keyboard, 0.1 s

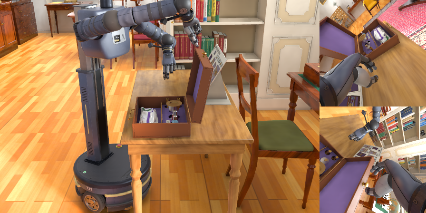R 162 332 1560, 43 90 1, -1 0 100, 50, tips 15 14 125, 24 79 125, 6 79 125, -10 40 66, -22 39 60. L 27 600 1887, 0 100 0, -5 0 100, 16, tips 15 -32 124, 24 -62 125, 6 -62 125, -10 -40 66, -21 -39 59. Base. Camera 742, -1 39 92, 100 2 0

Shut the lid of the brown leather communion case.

R> d7 f4 w1
